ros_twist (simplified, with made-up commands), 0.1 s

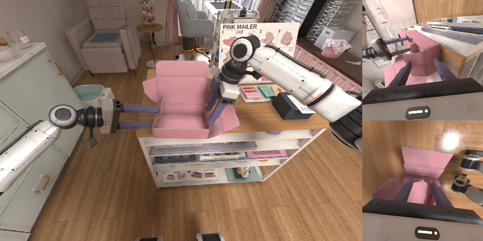R 540 -138 773, 2 21 -98, -100 8 -1, 63. L 532 91 779, 32 -86 -39, 3 42 -91, 77. Base. Head -3 48. Camera 148 -4 1182, 67 -4 -74, -5 -100 0

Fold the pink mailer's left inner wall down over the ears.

right_twist: {linear: {x: 0.000, y: 0.000, z: 0.000}, angular: {x: 0.00, y: 0.00, z: 0.00}}
right_gripper: {position: 0.064}
left_twist: {linear: {x: -0.004, y: -0.033, z: -0.015}, angular: {x: 0.08, y: 0.00, z: 0.02}}
left_gripper: {position: 0.078}
cmd_vel: {linear: {x: 0.000, y: 0.000}, angular: {z: 0.00}}
head: {pan: 0.00, tilt: 0.00}
